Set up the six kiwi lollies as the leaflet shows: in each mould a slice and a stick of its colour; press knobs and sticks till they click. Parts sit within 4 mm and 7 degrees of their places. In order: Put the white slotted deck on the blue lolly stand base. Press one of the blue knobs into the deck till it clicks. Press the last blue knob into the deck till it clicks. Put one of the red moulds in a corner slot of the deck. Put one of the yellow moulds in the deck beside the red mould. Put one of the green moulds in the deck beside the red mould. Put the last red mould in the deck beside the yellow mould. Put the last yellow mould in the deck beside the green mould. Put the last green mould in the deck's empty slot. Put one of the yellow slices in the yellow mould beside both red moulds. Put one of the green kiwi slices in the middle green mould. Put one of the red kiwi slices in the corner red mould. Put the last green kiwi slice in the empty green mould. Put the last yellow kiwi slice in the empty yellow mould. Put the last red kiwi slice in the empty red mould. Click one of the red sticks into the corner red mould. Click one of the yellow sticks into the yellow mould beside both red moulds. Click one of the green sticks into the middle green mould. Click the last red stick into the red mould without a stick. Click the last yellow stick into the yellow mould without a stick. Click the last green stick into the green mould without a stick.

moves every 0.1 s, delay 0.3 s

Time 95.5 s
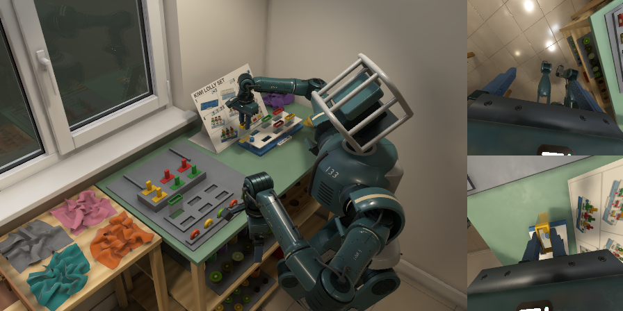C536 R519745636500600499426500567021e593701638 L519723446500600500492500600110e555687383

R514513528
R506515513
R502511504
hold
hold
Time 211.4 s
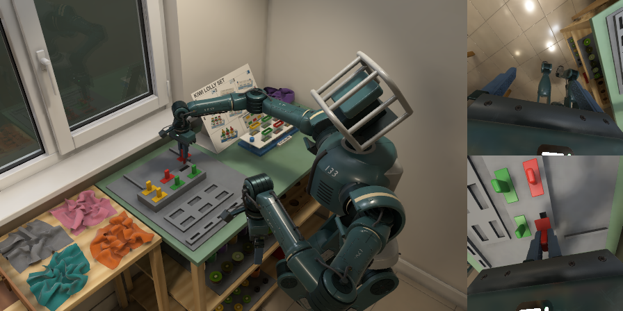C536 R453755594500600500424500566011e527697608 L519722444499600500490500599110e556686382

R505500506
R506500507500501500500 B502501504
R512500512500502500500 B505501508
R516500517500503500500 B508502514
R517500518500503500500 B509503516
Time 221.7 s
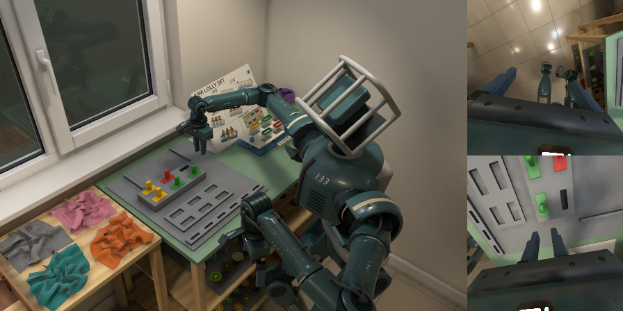C536 R469748588500600500425500566024e538699623 L517723427500600500476500597110e563686370

R462504458
R463505458500499500500
R463505458
R465505460
R469506464
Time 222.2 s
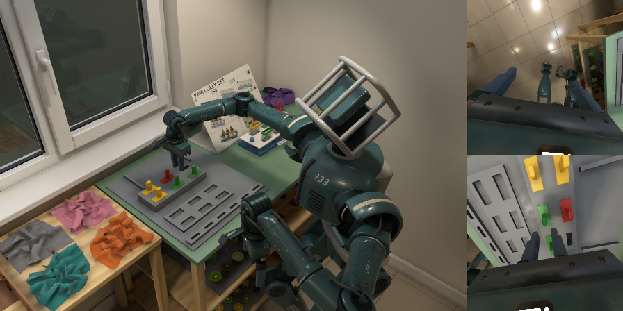C536 R449750566500600500425500566024e514700607 L517723427499600500476500597110e563686370

R478510476
R488513488
R496509497500500501500
hold
R500500501
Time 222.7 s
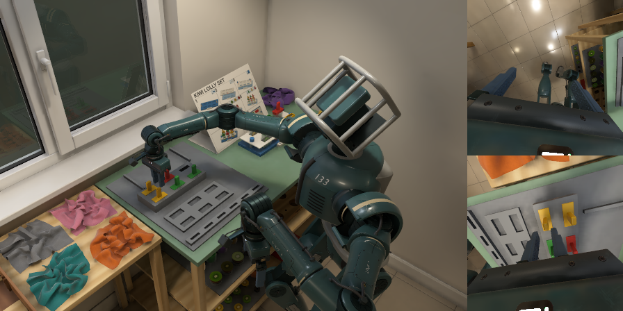C536 R433754548501600500425501566024e498702585 L517723427500600500476500597110e563686370

hold
hold
R499510501
R499519501
R499524501
R500524500
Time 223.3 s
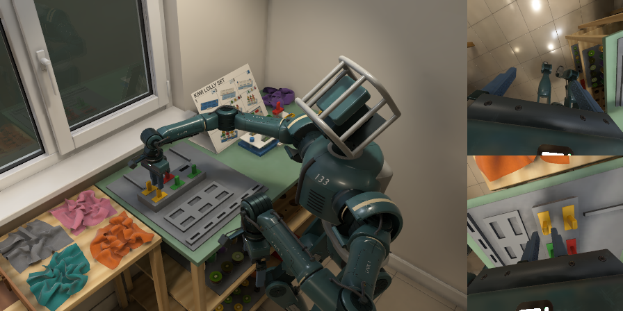C536 R433756548500600500424500566024e498703584 L517723427500600500476500597110e563686370

R500520500
R500515500
R500508500
hold
hold
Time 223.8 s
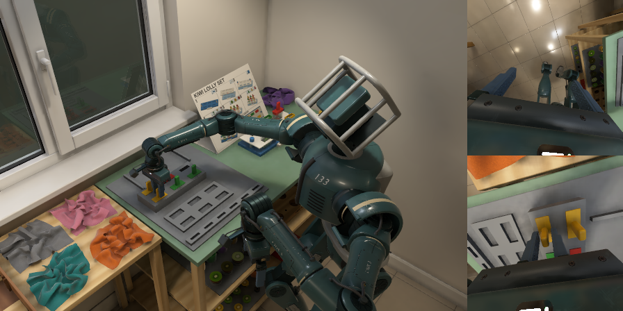C536 R433767548500600500424500565024e498708583 L517723427500600500476500597110e563686370

R500499500500500500476
hold
hold
hold
hold
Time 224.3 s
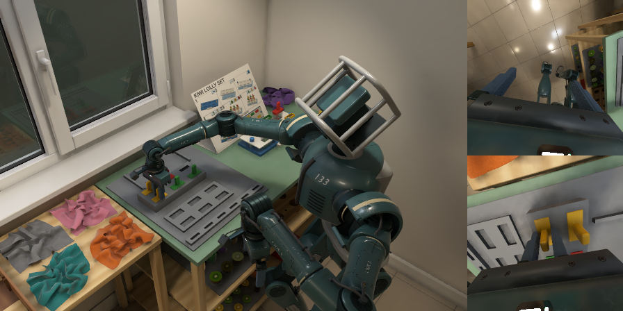C536 R433769548500600500424500565019e498708583 L517723427500600500476500597110e563686370

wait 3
R500488500
R500474500
R500466501
R502464502
R508463507
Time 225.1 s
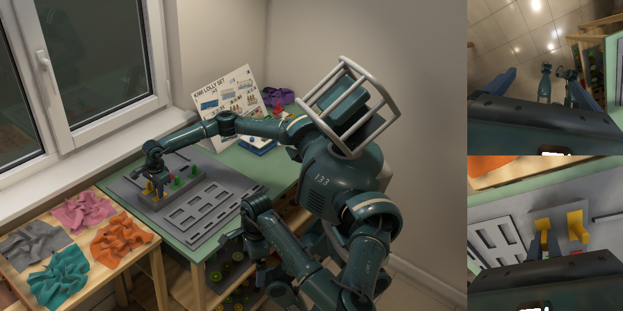C536 R433767548500600500424500565011e498708584 L517723427500600500476500597110e563686370

R515463514
R525473524
R534485532
R539494536
R540498537
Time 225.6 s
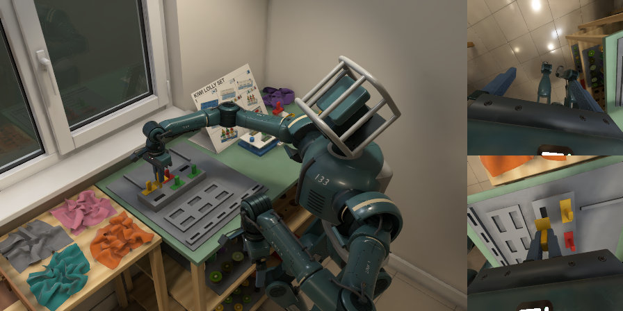C536 R436748551500600500424500565011e500700589 L517723427500600500476500597110e563686370

R540500538
R540500538
R541500538500501499500
R541500538
R540500538
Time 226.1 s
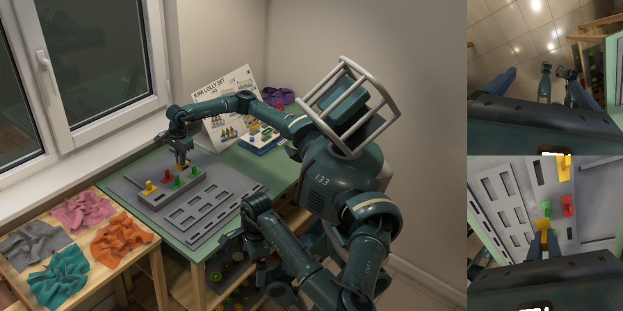C536 R456744569499600500424499565011e518699610 L517723427500600500476500597110e563686370

R540500538500500500500
R540500537
R540500537
R539499538e550501508 Le500500500
R540499538500501499500e550503505
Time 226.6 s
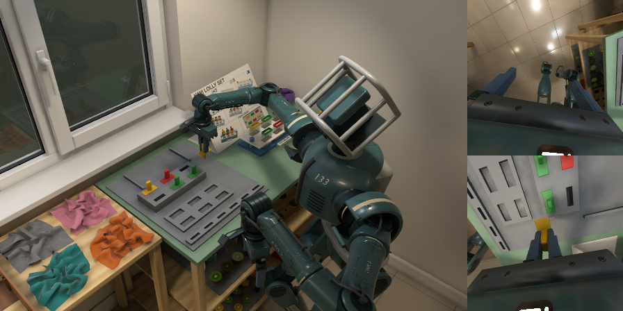C536 R477744590499600500425499566011e543699625 L517723427500600500476500597110e563686370

R540500537e550504502
R540500537
R540499537
R540499538
R540499538e542502491
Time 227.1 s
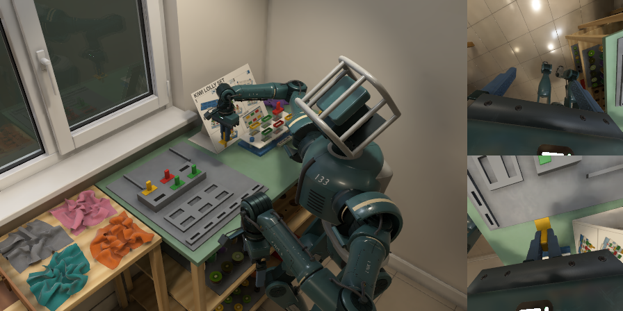C536 R499743610500600500426500567011e571699629 L517723427500600500476500597110e563686370

R540499538501501500500e538503488
R540500538e535502487
R540500538e531500487
R540499537e527500487
R540499537e522501488
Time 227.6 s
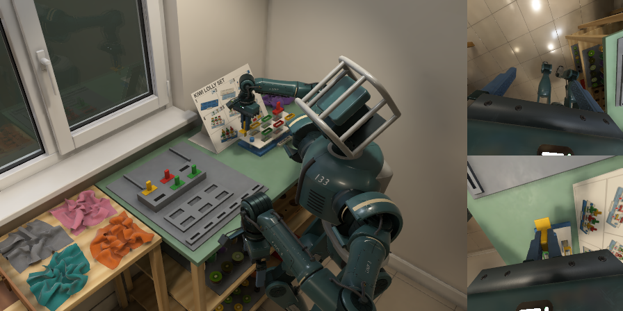C536 R521743630500600500426500567011e594700624 L517723427500600500476500597110e563686370

R540499538e519501489
R540500538e517499490
R540500537e512498492
R540499537501501500500e509499494
R540499537e506498497
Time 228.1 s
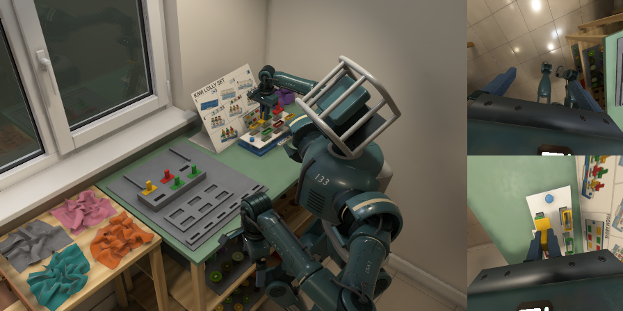C536 R542743650500600500426500567011e608700617 L517723427500600500476500597110e563686370

R539500537e502498498
R537500535
R532502531
R521507520
R510511510
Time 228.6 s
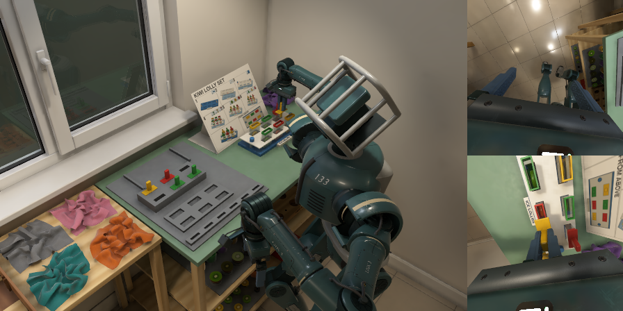C536 R564743670499600500427500568011e613699615 L517723427500600500476500597110e563686370

R503508504
hold
hold
hold
R500500500
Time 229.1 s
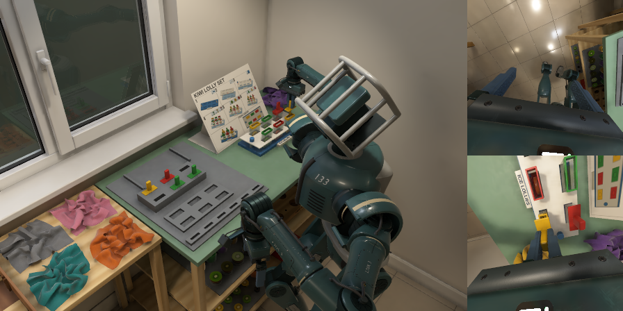C536 R574746679500600500427500568011e612699615 L517723427500600500476500597110e563686370

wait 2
R501506500
R502511500
R501514501
R500515500
R500516500500501500500
R500516500e499509501
